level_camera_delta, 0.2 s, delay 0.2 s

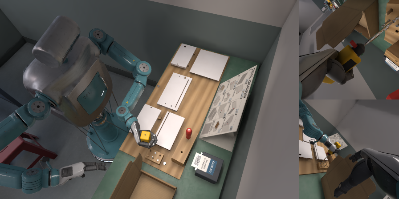R -335 864 187, 41 91 10, 88 -42 22, 96, tips 15 -12 123, 21 106 124, 4 106 125. L -67 938 337, 98 6 -21, 21 3 98, 0, tips 17 -44 114, 21 -52 114, 6 -36 95. Base. Camera 1172, -9 85 52, 99 11 0

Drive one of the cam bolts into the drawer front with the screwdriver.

R500500500t500500500i500500500m500500500 L500501500500500501500t506468474i499517490m501508485 B500500500
